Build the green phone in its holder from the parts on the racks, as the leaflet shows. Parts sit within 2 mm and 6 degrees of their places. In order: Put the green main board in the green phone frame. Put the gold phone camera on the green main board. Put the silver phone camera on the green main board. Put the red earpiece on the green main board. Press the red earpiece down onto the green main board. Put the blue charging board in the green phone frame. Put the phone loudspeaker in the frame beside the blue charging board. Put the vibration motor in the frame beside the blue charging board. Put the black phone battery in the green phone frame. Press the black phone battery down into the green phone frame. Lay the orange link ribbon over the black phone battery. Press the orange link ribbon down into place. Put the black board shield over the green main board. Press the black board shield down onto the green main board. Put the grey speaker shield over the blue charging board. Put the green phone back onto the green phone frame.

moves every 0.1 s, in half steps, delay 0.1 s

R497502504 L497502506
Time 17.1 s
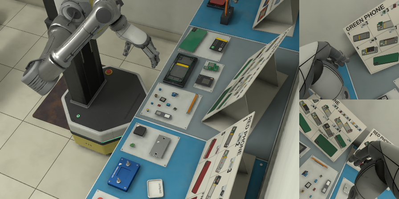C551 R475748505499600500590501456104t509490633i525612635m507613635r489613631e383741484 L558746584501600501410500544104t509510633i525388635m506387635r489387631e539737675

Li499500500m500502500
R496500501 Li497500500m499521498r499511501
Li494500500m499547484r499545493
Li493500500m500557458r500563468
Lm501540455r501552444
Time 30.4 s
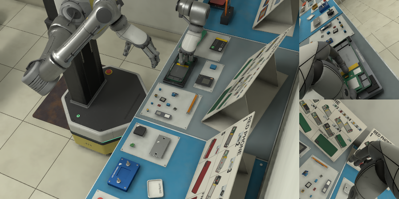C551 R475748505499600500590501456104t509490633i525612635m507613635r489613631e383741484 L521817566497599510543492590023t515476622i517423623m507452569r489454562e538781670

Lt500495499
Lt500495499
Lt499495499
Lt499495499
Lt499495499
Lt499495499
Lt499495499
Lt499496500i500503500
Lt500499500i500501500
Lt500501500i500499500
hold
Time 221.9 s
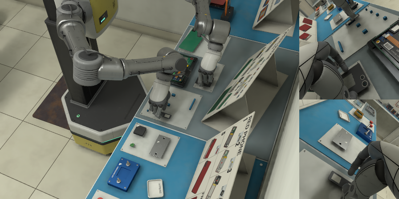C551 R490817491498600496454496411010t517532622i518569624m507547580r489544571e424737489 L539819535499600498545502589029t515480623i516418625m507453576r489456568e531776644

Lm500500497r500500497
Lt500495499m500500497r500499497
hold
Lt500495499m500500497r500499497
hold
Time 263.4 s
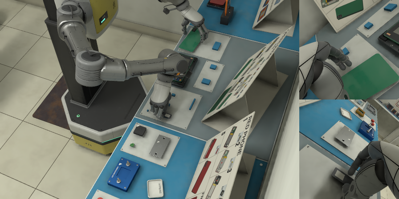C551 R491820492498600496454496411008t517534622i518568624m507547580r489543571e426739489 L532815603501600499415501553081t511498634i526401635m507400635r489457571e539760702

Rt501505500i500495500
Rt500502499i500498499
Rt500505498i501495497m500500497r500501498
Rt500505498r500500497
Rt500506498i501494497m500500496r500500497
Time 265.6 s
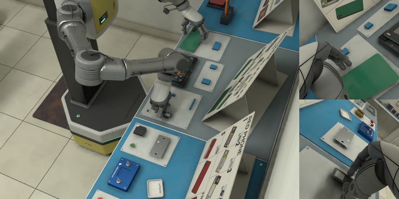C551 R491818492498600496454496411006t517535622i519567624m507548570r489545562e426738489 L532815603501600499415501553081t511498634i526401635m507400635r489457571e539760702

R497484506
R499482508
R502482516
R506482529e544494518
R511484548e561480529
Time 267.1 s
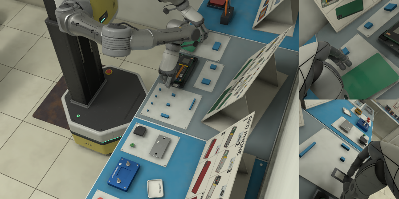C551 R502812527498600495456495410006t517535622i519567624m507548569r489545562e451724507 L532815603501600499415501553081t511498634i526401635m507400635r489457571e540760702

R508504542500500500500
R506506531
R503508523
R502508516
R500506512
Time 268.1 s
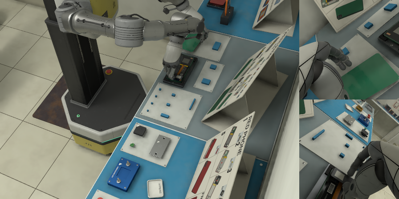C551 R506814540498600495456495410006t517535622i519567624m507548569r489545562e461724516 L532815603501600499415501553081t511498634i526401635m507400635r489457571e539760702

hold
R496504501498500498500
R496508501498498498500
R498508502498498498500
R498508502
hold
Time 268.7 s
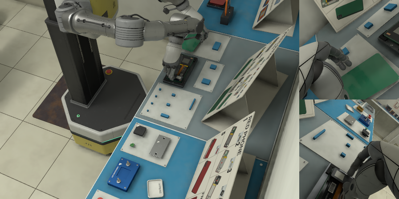C551 R506815540499600494457494410006t517535622i519567624m507548569r489545562e461724517 L532815603501600499415501553081t511498634i526401635m507400635r489457571e539760702

R496504501
hold
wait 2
R498502500
R500502500
hold
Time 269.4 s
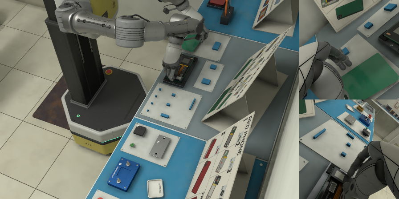C551 R506816540499600494457494410006t517535622i519567624m507548569r489545562e461725517 L532815603501600499415501553081t511498634i526401635m507400635r489457571e540760702

hold
hold
hold
R496502501
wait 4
Rt500504499i500495498
Rt500501500i500498500
Rt500499500i500501500
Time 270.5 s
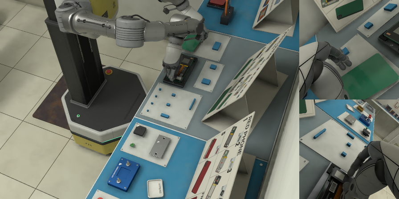C551 R506816540499600494457494410006t517535622i518567624m507548569r489545562e461725517 L532815603501600499415501553081t511498634i526401635m507400635r489457571e540760702

hold
Rt500499500i500502500
Rt500497500i500503500m500499504r500499503
Rm500500506r500499506
Rm500500507r500499506
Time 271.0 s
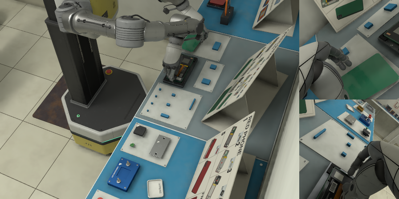C551 R506816540499600494457494410009t517533622i518569624m507547572r489545564e461725517 L532815603501600499415501553081t511498634i526401635m507400635r489457571e540760702

Rm500500506r500499505
Rm500500504r500499503
Rr500500502
Rm500500501
Rm500500501r500500501
hold
R496500501
R495498503t501502500i500498500
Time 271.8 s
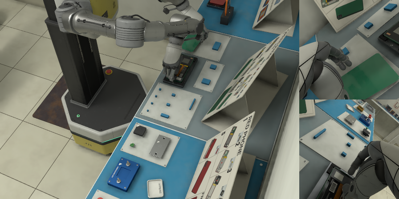C551 R506816540499600494457494410011t517532622i518570624m507547580r489543571e461725517 L532815603501600499415501553081t511498634i526401635m507400635r489457571e540760702

Rt501505500i500494500
Rt501505500
Rt501505500i501494500
Rt501505500i501494500
Rt501505500i501494500
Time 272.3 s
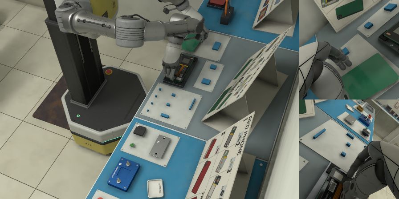C551 R506816540499600494457494410001t518538622i519564624m507547580r489543571e461725517 L532815603501600499415501553081t511498634i526401635m507400635r489457571e540760702

Rt501505500i500494500
Rt501505500i500494499
Rt500502499i500497498
Rt500506498i501494497m500500498r500500498
Rt501509496i502491495m500500496r500500497
Rt501510496i502490495r500500497
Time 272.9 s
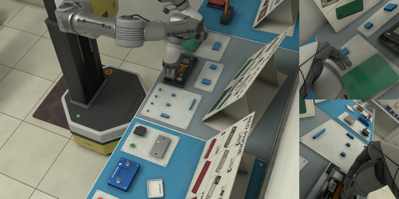C551 R506816540499600494457494410000t519544622i520556623m507547579r489543570e461725517 L532815603501600499415501553081t511498634i526401635m507400635r489457571e540760702

Rt501510496m500500497r500500497
Rt501509496m500500497r500500497
Rt501509496m500500497r500500497
Rt501509496m500500497r500501497
R496504499t501509497m500500497r500501497
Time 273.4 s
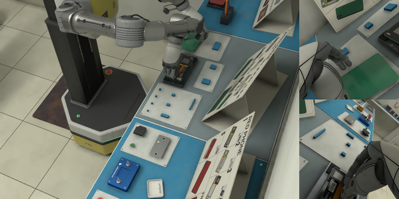C551 R506816540499600494457494410000t519545622i520556623m507547573r489544565e461725517 L532815603501600499415501553081t511498634i526401635m507400635r489457571e540760702

Rt501509497m500500497r500501497
R496506499t501509497m500500497r500501497
Rt501509496m500501497r500501498
Rt501509496r500501499
R496502499t501509496m500501499r500501499
R494502499t501509496
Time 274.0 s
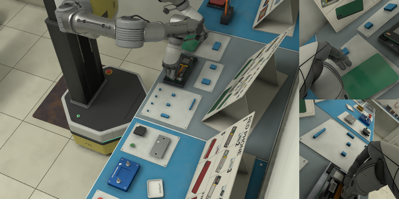C551 R506817539499600494457494410000t519545622i520556623m507548568r489546561e461725516 L532815603501600499415501553081t511498634i526401635m507400635r489457571e540760702

R494502499t501509496
R496502499t501509497
R496500499t501509497
R496500499t501509497
Rt501509496
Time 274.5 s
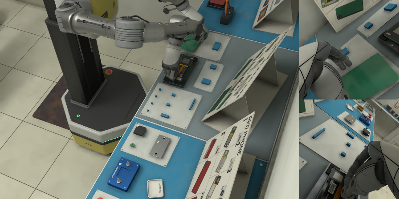C551 R505817539499600494457494410000t519545622i520556623m507549568r489546560e461725516 L532815603501600499415501553081t511498634i526401635m507400635r489457571e540760702

Rt501509496
Rt501509496
R498502502t501509496
Rt501509496
R498504502t501509497
Rt501509497
R496502499t501509496
Rt501509496
R494502499t501509496
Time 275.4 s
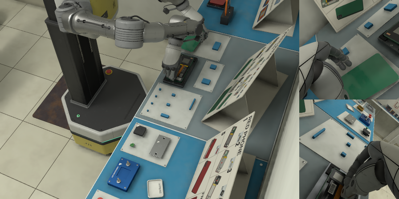C551 R505817539499600494457494410000t519545622i520556623m507549568r489546560e461725516 L532815603501600499415501553081t511498634i526401635m507400635r489457571e539760702

R494502497t501509496
Rt501509496
Rt501509496
Rt501509496
Rt501509497
Rt501509497
Rt501509496
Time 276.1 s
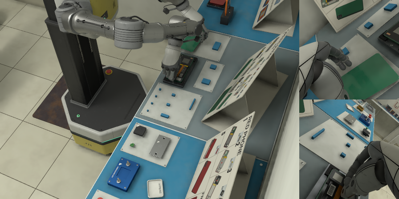C551 R505817538499600494457494410000t519545622i520556623m507549568r489546560e460725515 L532815603501600499415501553081t511498634i526401635m507400635r489457571e540760702

Rt501509496
R496502499t501509496
Rt501509496
R496504499t501509496
Rt501509496
R498506502t501509497
R498508502t501509497
Rt501509497
Rt501509497
Rt501509497
Rt501509497
Rt501509497
Rt501509497
R498506502t501509497
R498502502t501509497
Rt501509497
R499504504t501509496
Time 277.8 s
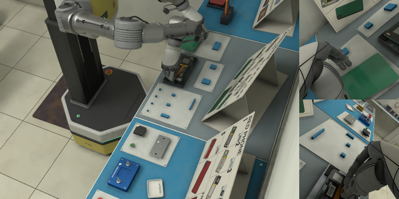C551 R505817538499600494457494410000t519545622i520556623m507549568r489546560e460725515 L532815603501600499415501553081t511498634i526401635m507400635r489457571e539760702

R499504506t501509496
R499502506t501509496
R499496504t501509496
R497492504t501509496
R496492501t501509496
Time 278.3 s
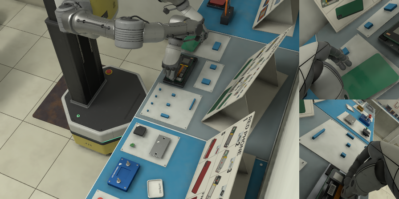C551 R505816538499600494457494410000t519545622i520556623m507549568r489546560e461725516 L532815603501600499415501553081t511498634i526401635m507400635r489457571e539760702

Rt501509496
R498500502t501509497
Rt501509497
Rt501509496
Rt501509496
R496498501t501509496
R496490501t501509497
R496482497t501509497
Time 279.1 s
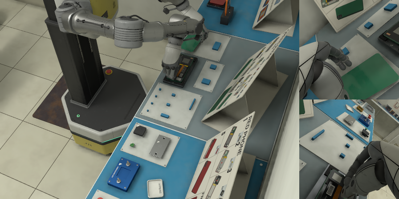C551 R505815538499600494457494410000t519545622i520556623m507549568r489546560e460724516 L532815603501600499415501553081t511498634i526401635m507400635r489457571e540760702

R495478493t501509496
R488478484t501509496e495496495
R482480471t501509496
R476484456t500505500i501495499m500500501r500500501
R468490441t496485511i497517511m500498504r500498505
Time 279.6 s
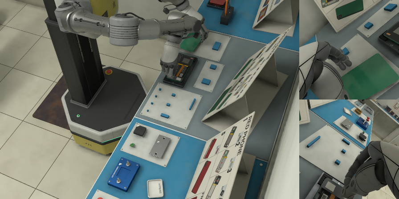C551 R503809535499600494457495410000t519545622i520556623m507549568r489546560e455720513 L532815603501600499415501553081t511498634i526401635m507400635r489457571e540760702

R465494430t492458514i496546513m500497507r500497507
R464498426t491450508i497550507m500499509r500499506
R463500422t494462499i500532499m500500507r500499506
R463500422i500514497m500501505r500500505 L498504500
R465500422t499493498e461510474 L496506499t500498500i499502500
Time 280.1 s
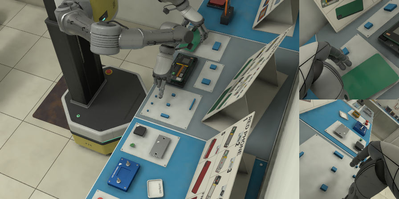C551 R494808515499600495457495410063t510497635i516606636m507546578r489544568e439718502 L532815603501600499415501553081t511498634i526401635m507400635r489457571e539760702

R463500422r500500501 L496510499t500493501i499504501m500503500r500500499
R462498426 L496510499t500498500i500501500r500500501
R461500430 L496510499m500502500r500500501
R467502437 L496512501
R471500447 L498510502
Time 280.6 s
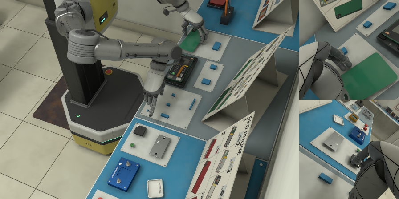C551 R485808494499600495457495410073t509490633i516612634m507547580r489544571e422718494 L532817603501600499415501553076t511495634i526403635m507403635r489457572e540761702

R477500462 L498508502
R485500476 L498506502
R491500489
hold
L496502501
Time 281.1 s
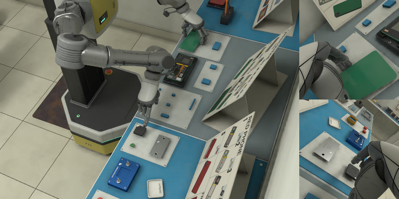C551 R480808484499600495457495410073t509490633i516612634m507547580r489544571e413719491 L532819603501600499415501553077t511495634i526402635m507403635r489457572e539763702

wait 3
Lt500497500i500503500m500502500
Lt501494500i500506500m500505500
Li500506500
L498502502t500499500i500501500m500501500
Lt500496500i500502500r500500498
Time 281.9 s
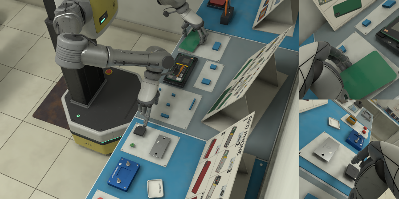C551 R480808484499600494457495410073t509490633i516612634m507547580r489544571e413719491 L532819603501600499415501553072t511493634i526406635m507405635r489457572e540763701

Lr500500497
R498500502
Lr500499498
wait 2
L498500502
L498498502
L498496502
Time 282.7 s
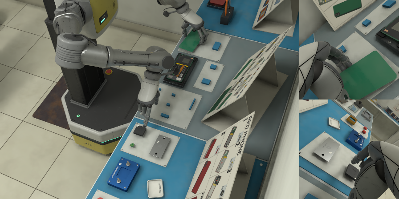C551 R480808484499600494457495410073t509490633i516612634m507547580r489544571e414719491 L532819603501600499415501553072t511493633i526405635m507404635r489456568e539763702

L496496501
L496494501
L498492502
hold
L498500502
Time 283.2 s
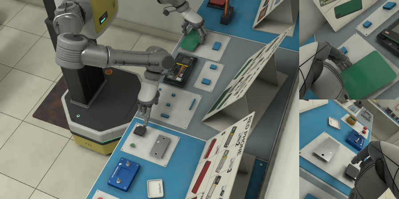C551 R480808484499600494457495410073t509490633i516612634m507547580r489544571e414719491 L532817603501600499415501553072t511493633i526405635m507404635r489456568e540761702

hold
hold
L496496501
L496492501
L496488499
L496484497
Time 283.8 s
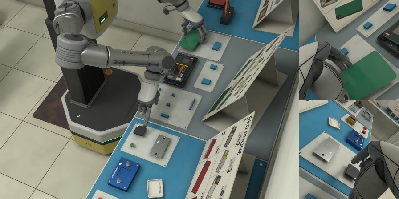C551 R480808484499600494457495410073t509490633i516612634m507547580r489544571e414719491 L532815603501600499415501553072t511493633i526405635m507404635r489456568e540761702

L493482489500498500500
L489480480
L483484463502496500500
L477488450
L474494444500496500500
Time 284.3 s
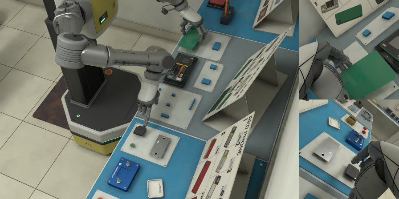C551 R480808484499600494457494410073t509490633i516612634m507547580r489544571e414719491 L530811596500600500414500551072t511493633i526405635m507404635r489456568e541758695

L476496442500496498500e503504424
Re534506505 L476498444500496498500
L474496444500496500500
L474498444498496500500
L474504444500494500500
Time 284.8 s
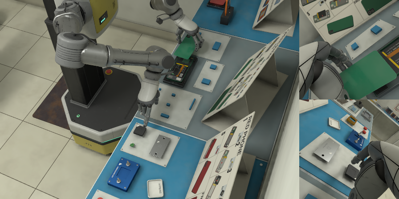C551 R480808484499600494457495410073t509490633i516612634m507547580r489543571e414718492 L523809580501600500412500548072t511493633i526405635m507404635r489456568e541756674

L476500444
L476502444500496500500
L475504446498496500500
L475506448498496500500
L480506457500496500500
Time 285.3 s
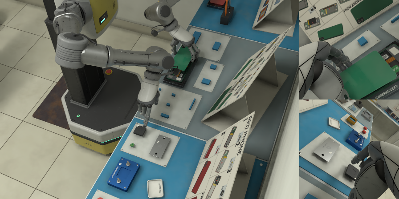C551 R480808484499600494457495410073t509490633i516612634m507547580r489543571e414719492 L517810564501600501410500544072t511493633i526405635m507404635r489456568e537758655

L484506467
L487504478498498498500
L488506482
L490508488498500500500
L493508493e497508493
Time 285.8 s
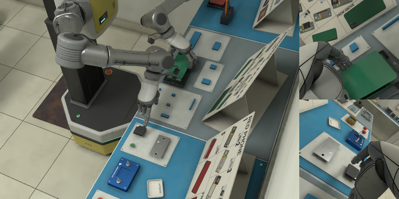C551 R480808484499600494457495410073t509490633i516612634m507547580r489543571e414719492 L514811556501600501409501542072t511493633i526405635m507404635r489456568e533760644

L495506495
L496504497
hold
hold
hold
L497504504
